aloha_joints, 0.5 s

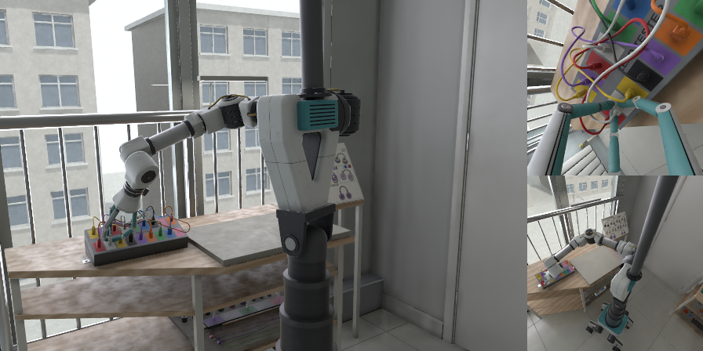R joints 95 -1 -112 75 -119 58 100, 651 180 81, 57 11 -82, -82 19 -54, 5, tips 0 -7 198, 10 5 199, -8 2 198. Torso joints 345. Base. Camera -628 870 533, 65 -74 -18, -75 -66 -1
[1.651, -0.018, -1.947, 1.308, -2.082, 1.019, 1.749, 0.03, 0.000, -0.007, 0.198, 0.010, 0.005, 0.199, -0.008, 0.002, 0.198, 0.345, 0.000, 0.000, 0.000]

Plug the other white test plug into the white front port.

[1.618, -0.028, -1.955, 1.272, -2.112, 1.010, 1.792, 0.11, 0.000, 0.011, 0.191, -0.015, -0.009, 0.187, 0.016, -0.009, 0.187, 0.344, 0.000, 0.000, 0.000]
